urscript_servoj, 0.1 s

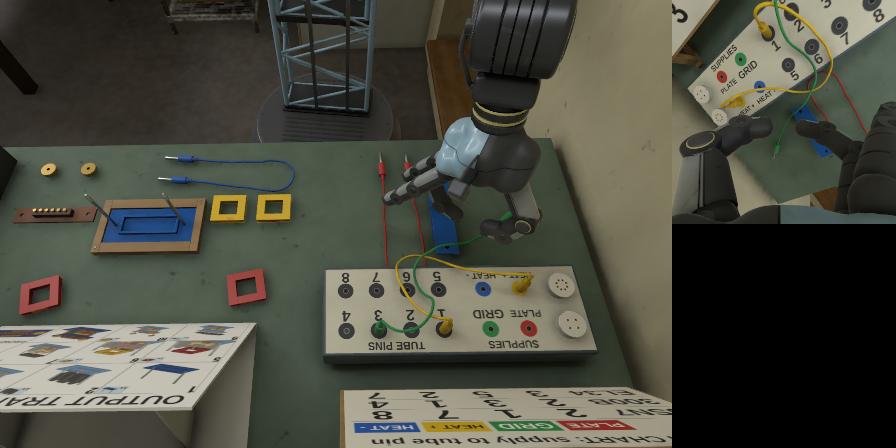R joints -51 65 -43 84 62 40 106, 818 346 142, 23 8 -97, -50 -85 -19, 27, tips 0 -26 158, 30 122 159, 0 24 160, -30 125 157. Torso joints 702. Camera 1130 192 678, -48 -7 -88, -12 99 -2
servoj([-0.8983, 1.1350, -0.7540, 1.4732, 1.0824, 0.6935, 1.8486])
rq_move(209)
set_thumb([0.000, -0.026, 0.158])
set_index([0.030, 0.122, 0.159])
set_middle([0.000, 0.024, 0.160])
set_ring([-0.030, 0.125, 0.157])
set_torso([0.702])

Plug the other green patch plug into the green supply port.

servoj([-0.9377, 1.1703, -0.7770, 1.4242, 1.0823, 0.8680, 2.1730])
set_index([0.030, 0.126, 0.156])
set_middle([0.000, 0.025, 0.160])
